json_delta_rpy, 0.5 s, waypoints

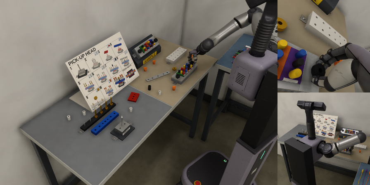R 492 -121 894, -1 0 -100, 98 -18 -1, 17, tips 10 23 104, 20 53 105, 5 53 104, -8 34 50. Base. Camera -399 1012 1833, 60 -46 -65, -61 -79 0

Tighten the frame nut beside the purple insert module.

{"arm": {"position": {"x": 0.5, "y": -1.5, "z": 0.6}, "rotation": {"roll": -0.1, "pitch": -0.8, "yaw": -66.0}, "grip": 0.03, "thumb": {"thumb_x": 7.0, "thumb_y": 25.9, "thumb_z": -10.0}, "index": {"index_x": -2.1, "index_y": -12.1, "index_z": -4.0}, "middle": {"middle_x": -0.3, "middle_y": -9.0, "middle_z": -3.8}, "ring": {"ring_x": 0.0, "ring_y": 1.5, "ring_z": -2.1}}, "base": {"forward": 0.1, "left": -0.1, "turn_left": 0.0}}
